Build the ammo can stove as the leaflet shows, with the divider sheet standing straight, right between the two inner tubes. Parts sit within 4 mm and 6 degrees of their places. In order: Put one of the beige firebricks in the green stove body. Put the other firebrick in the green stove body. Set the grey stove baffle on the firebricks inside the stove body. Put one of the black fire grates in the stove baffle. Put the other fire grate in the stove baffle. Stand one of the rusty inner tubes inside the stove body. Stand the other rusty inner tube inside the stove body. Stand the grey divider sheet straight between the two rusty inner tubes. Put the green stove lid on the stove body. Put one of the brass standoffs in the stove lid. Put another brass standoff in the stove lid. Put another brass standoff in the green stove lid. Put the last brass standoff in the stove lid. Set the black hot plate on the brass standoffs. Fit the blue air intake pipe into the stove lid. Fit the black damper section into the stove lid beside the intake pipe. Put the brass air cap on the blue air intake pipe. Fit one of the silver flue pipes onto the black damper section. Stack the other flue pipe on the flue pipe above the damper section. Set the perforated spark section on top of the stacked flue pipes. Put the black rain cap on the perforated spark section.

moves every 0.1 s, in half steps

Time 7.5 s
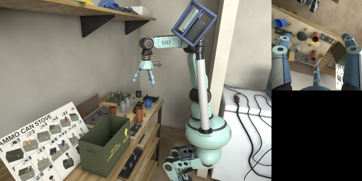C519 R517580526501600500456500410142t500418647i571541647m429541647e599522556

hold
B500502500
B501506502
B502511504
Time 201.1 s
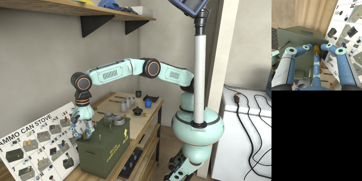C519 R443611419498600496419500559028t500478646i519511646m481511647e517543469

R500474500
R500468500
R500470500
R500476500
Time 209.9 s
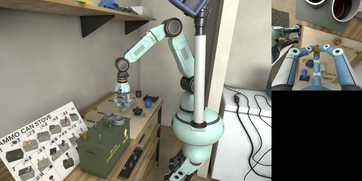C519 R481605487501600501419500559012t500485646i513507646m489506646e550494508

R480472398
R479472396498500499500
R479472396
R479472396
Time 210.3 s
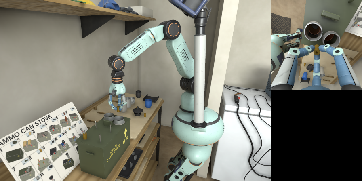C519 R477599465501600501419501559012t500485646i513507646m489506646e546498499

R479472396
R477472394
R477476396
R477480396498502499500
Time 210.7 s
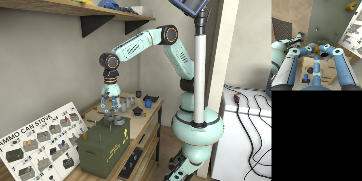C519 R472593441502600501419501559012t500485646i513507646m489506646e540505488

R475486397
R473492395
R472510406
R472524421
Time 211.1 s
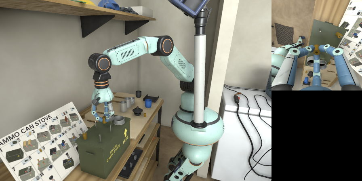C519 R466592419502600500420502560012t500485646i513507646m489506646e532518473

R476532449
R484532474
R491518492
Rt500508496i490493495m511495494
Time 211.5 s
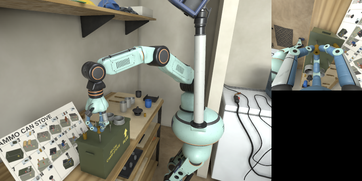C519 R462599412502600500420502559012t500485646i513507646m489506646e528528467

Rt500506497i492495496m509496495
hold
Rt500507497
R500500500
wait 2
R501502498
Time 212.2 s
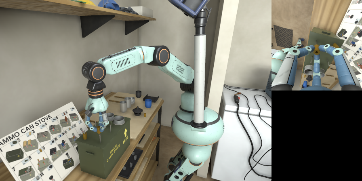C519 R462598412502600500420502559012t500485646i513507646m489506646e528527467

R503504497502500501500
R503508497
R502510499502500501500
R500510500
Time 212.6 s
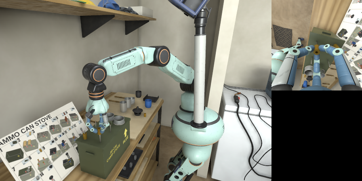C519 R463600412501600501420500560012t500485646i513507646m489506646e528528467

R500510500
R502512499
R500510500
R500510500
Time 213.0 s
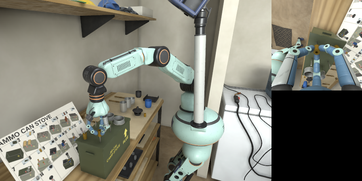C519 R463602412501600501420500560012t500485646i513507646m489506646e528528466

R500510500
R500510500
R500512500
R500512500
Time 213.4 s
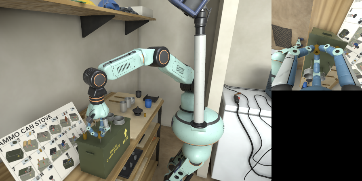C519 R463605412501600501420500560012t500485646i513507646m489506646e528528466

R500512500
R500510500
R500510500
R500510500
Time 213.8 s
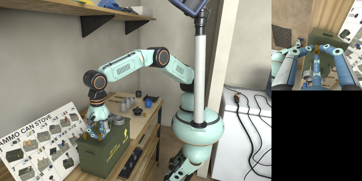C519 R463607412501600501420500560012t500485646i513507646m489506646e527529466

R500512500
R500512500
R500510500
R500510500
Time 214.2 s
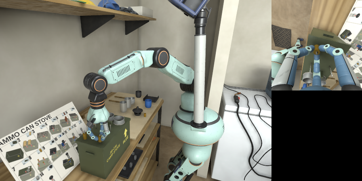C519 R463610412501600501420500560012t500485646i513507646m489506646e527529466

R500510500i491495495m508495496
R500512500
R500512500
R500508500
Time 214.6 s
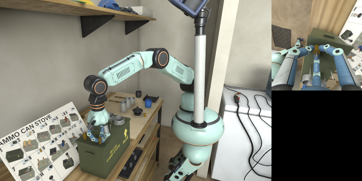C519 R463612412501600501420500560012t500485646i513507646m489506646e527530466

R500500500
Rt500508496i490495495m510495495
hold
Ri490494495
